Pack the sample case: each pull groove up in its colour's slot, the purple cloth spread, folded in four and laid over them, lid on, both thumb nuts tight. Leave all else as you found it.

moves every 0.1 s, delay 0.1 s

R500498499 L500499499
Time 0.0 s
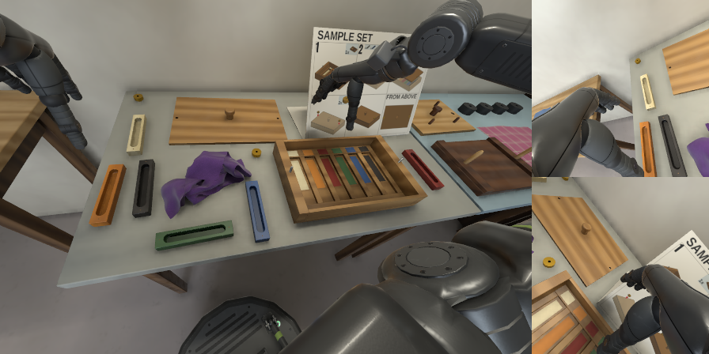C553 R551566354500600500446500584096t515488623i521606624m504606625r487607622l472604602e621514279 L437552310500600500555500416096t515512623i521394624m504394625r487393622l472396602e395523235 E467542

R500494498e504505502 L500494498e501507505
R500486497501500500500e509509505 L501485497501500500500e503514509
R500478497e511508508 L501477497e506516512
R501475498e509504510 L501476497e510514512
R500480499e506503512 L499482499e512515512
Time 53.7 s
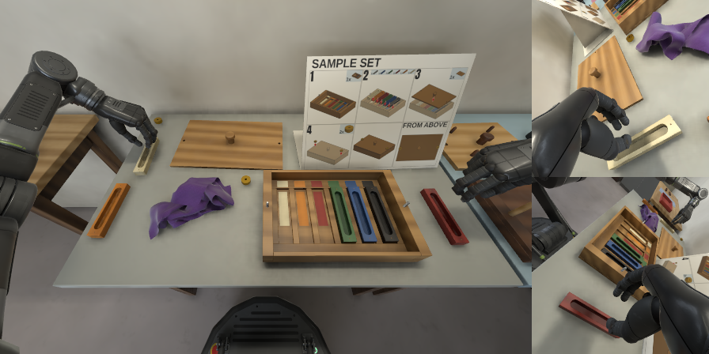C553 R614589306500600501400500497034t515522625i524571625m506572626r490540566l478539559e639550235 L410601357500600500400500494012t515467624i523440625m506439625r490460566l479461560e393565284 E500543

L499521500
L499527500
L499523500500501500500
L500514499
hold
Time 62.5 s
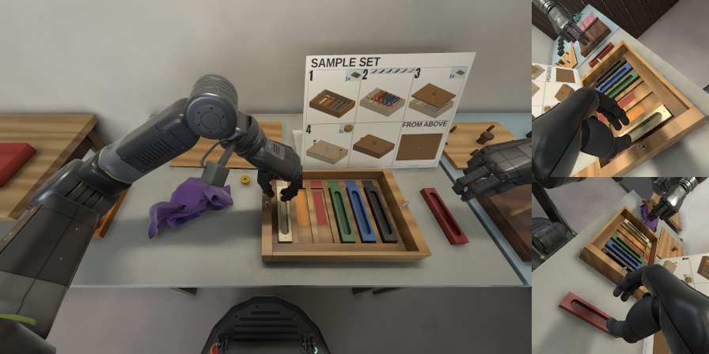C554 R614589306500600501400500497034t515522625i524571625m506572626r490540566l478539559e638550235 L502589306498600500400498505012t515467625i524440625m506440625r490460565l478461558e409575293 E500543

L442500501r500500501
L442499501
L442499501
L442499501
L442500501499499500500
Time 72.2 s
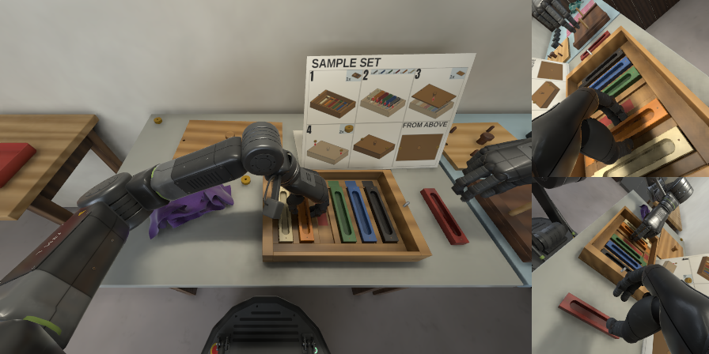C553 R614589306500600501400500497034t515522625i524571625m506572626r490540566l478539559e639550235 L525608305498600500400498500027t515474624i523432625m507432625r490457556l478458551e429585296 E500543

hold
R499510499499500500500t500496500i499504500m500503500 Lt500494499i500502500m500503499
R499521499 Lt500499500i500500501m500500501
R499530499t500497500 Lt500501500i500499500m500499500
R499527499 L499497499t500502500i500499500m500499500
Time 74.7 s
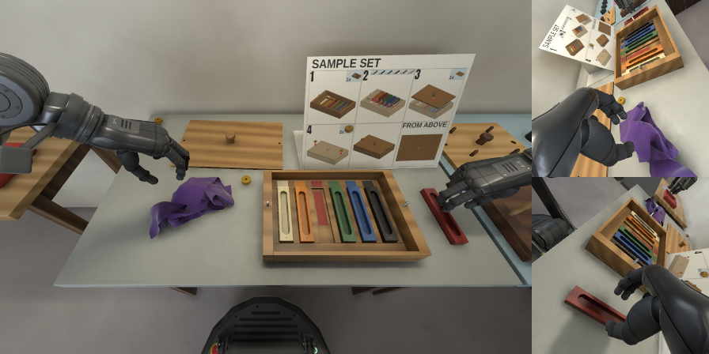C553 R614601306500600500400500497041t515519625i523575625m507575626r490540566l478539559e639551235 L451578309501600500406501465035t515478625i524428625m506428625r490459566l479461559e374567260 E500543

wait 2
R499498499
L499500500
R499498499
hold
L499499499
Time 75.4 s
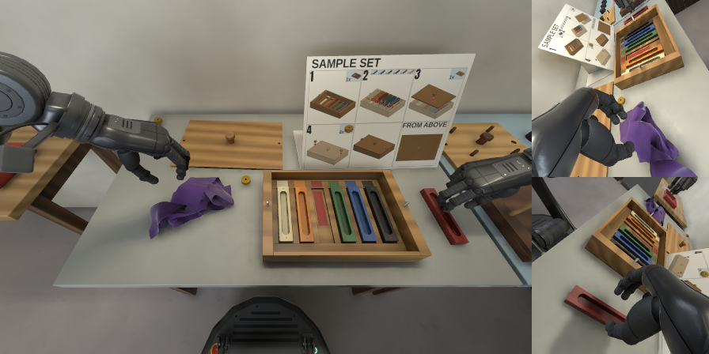C553 R614601306500600500400500497041t515519625i523575625m507575626r490540566l478539559e639551235 L451579309500600500406500465035t515478625i524428625m506428625r490459566l479461559e375567261 E500543

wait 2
R500510500
R500521500
R499527500
R499523499
R499513499
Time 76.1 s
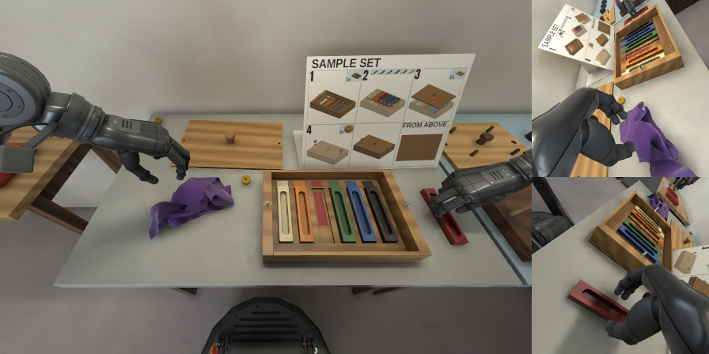C553 R614610306500600500400500497041t515519625i523575625m506575626r490540566l478539559e639552236 L451579309500600500406500465035t515478625i524428625m506428625r490459566l479461559e374567260 E500543

hold
hold
Rt500504500i500498500m500496500
Rt500506500i500495500m500494500
Rt500506500m500494500
Rt500505500i500495500m500494500
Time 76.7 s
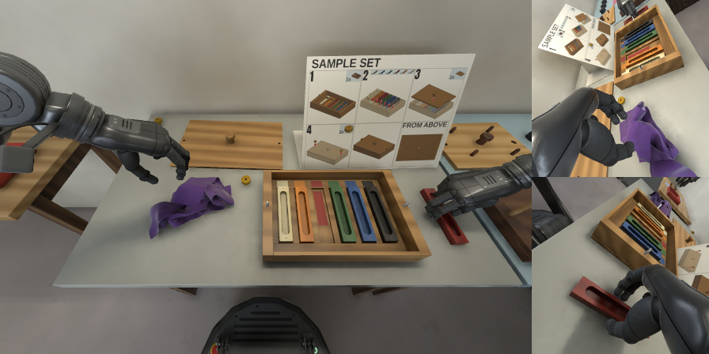C553 R614611306500600500400500497035t515522625i523573625m506571626r490540566l478539559e639552236 L451579309500600500406500465035t515478625i524428625m506428625r490459566l479461559e374567260 E500543

Rt500505500i500495500m500494500
Rt500499500m500499499
Rt500502499i501500500m500497499
Rt500508498i500499499m500496498
Rt501513497i500497499m500494498r500500497l501500498
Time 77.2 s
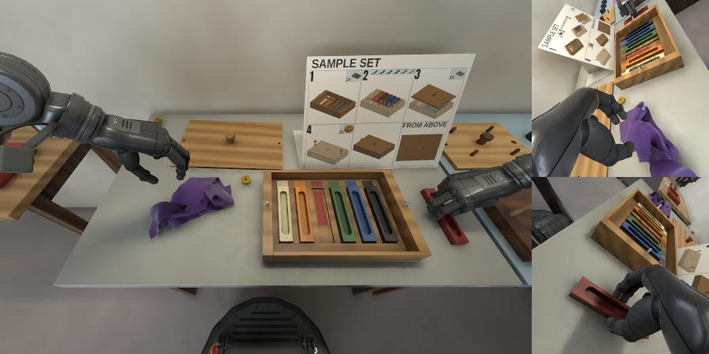C553 R614611306500600500400500497028t515524624i524568625m507567626r490540566l478539559e639552236 L451579309500600500406500465035t515478625i524428625m506428625r490459566l479461559e374567260 E500543

Rt501514497i499495499m499493498
R499496499r500500497l501501497
R499483499r500500497
R499466500r500500497l500500498
R498452500500500499500r500500497l500500498
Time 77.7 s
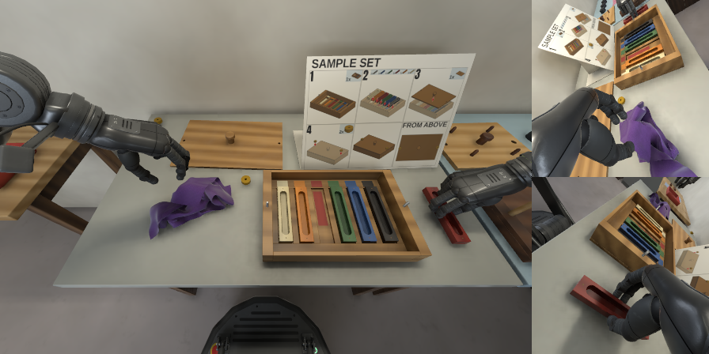C553 R614605306500600500400500497027t515526624i523568625m506567626r490540561l479540556e639552235 L451579309500600500406500465035t515478625i524428625m506428625r490459566l479461559e374567260 E500543

R492449499500500498500
R474459499499500497500t500512497r500501497l500501498
R455474499499500496500
R443488500499500496500l500501498
R438495499499501496500r499501498l500501498
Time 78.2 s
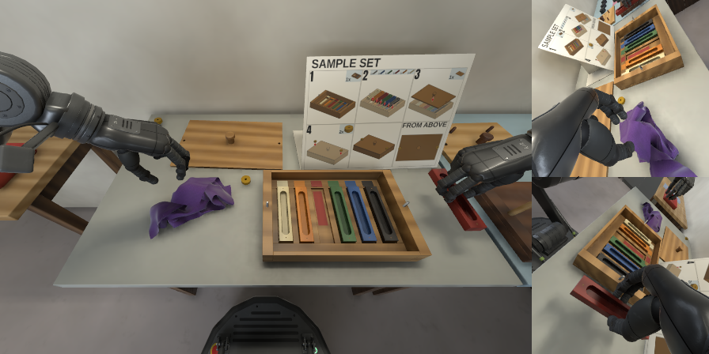C553 R603589306505600499400505497027t515526624i523568625m506567626r491541558l479541553e639551237 L451579309500600500406500465035t515478625i524428625m506428625r490459566l479461559e374567261 E500543

R437498499499501496500e496498523
R438499499499501497500
R439499500500500497500r500502499
R438500499499500497500
R438499499499500496500
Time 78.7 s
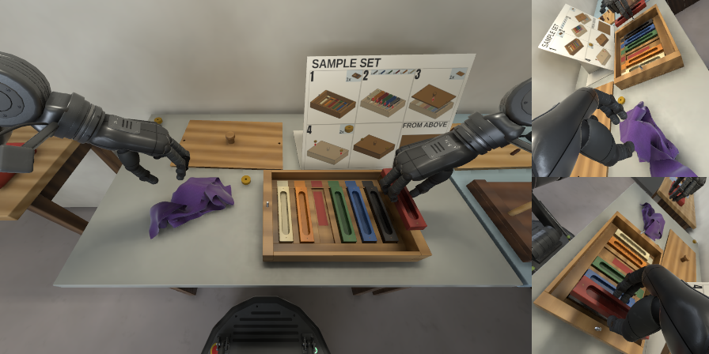C553 R569589306512599497401512498027t515526624i523568625m506567626r490543556l478542551e635551253 L451579309500600500406500465035t515478625i524428625m506428625r490459566l479461559e375567261 E500543

R438498499500501496500
R439499499500501497500
R441503499500500497500e472497546
R452515499499500498500e475500537
R467526499
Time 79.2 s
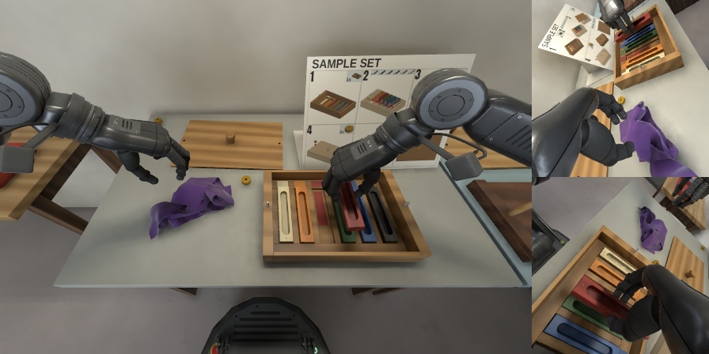C553 R541591306519598496402519498027t515526624i523568625m506567626r490543555l478542551e623551275 L451579309500600500406500465035t515478625i524428625m506428625r490459566l479461559e375567260 E500543

R485534499500500500500
R495533499
R500522499
hold
R501500499
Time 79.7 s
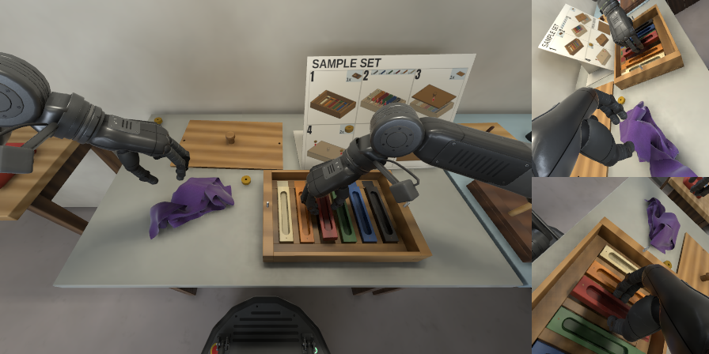C553 R536604306519598496402519498027t515526624i523568625m506567626r490543555l478542551e620556277 L451579309500600500406500465035t515478625i524428625m506428625r490459566l479461559e375567260 E500543

hold
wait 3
R501499499
R502500499
hold
hold
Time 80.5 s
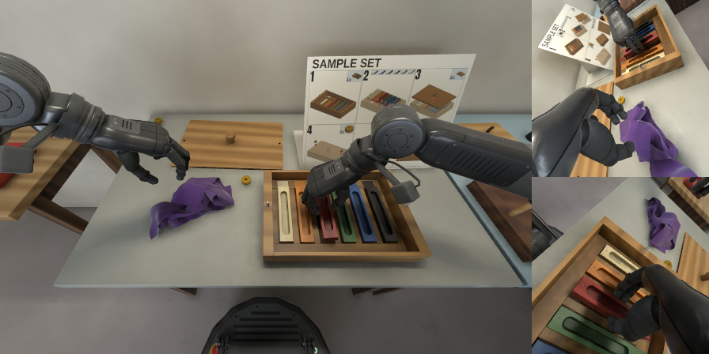C553 R537604306519598496402519498027t515526624i523568625m506567626r490543555l478542551e621556277 L451579309500600500406500465035t515478625i524428625m506428625r490459566l479461559e375567260 E500543

hold
R500501499500499500500
R500504499500498501500
R500506499i499494498
R500505499
R500503501
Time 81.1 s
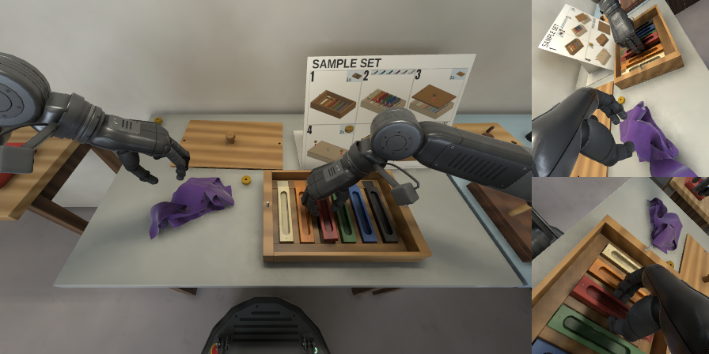C553 R537606306518598496402518496026t515526624i523568625m506567626r490543555l478542551e621557277 L451579309500600500406500465035t515478625i524428625m506428625r490459566l479461559e375567260 E500543

R500501502
R501501501502500500500
R500501498504500500500
R498501497
R497500497502500501500
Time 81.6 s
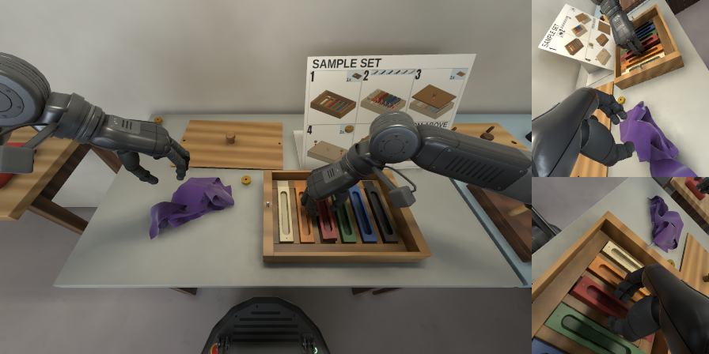C553 R537607306518598499402518497026t515526624i523568625m506567626r490543555l478542551e621557276 L451579309500600500406500465035t515478625i524428625m506428625r490459566l479461559e375567260 E500543

R500502498500500509500
R505503499500500517500
R506503499500500515500
hold
R500499500
